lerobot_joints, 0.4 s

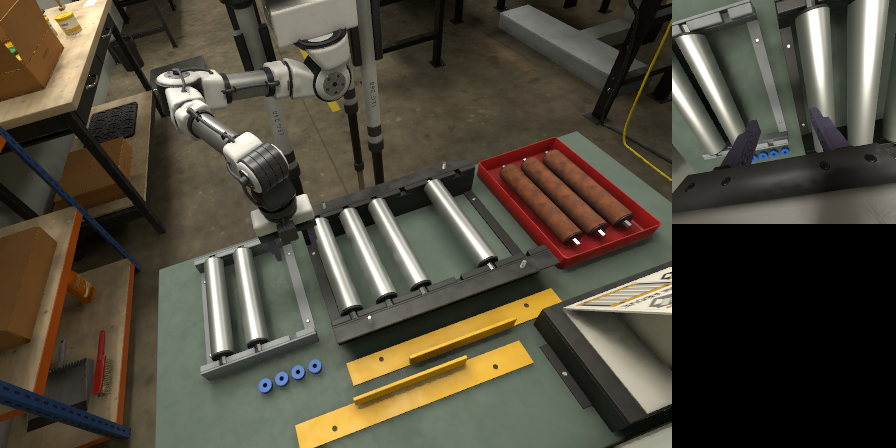R joints 83 104 -85 110 105 -89 27, 654 -206 167, 0 0 -100, -1 100 0, 67. Torso joints 612. Base. Camera 1137 -170 768, -65 8 -76, 28 95 -15
{"j1.pos": 82.8, "j2.pos": 104.4, "j3.pos": -85.4, "j4.pos": 109.5, "j5.pos": 105.2, "j6.pos": -89.2, "j7.pos": 26.6, "grip.pos": 61, "t1.pos": 611.8, "forward.pos": 0.0, "left.pos": 0.0, "turn_left.pos": 0.0}

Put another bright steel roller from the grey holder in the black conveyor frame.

{"j1.pos": 88.9, "j2.pos": 101.3, "j3.pos": -87.9, "j4.pos": 99.0, "j5.pos": 101.6, "j6.pos": -90.2, "j7.pos": 9.8, "grip.pos": 60, "t1.pos": 613.1, "forward.pos": 0.0, "left.pos": 0.0, "turn_left.pos": 0.0}
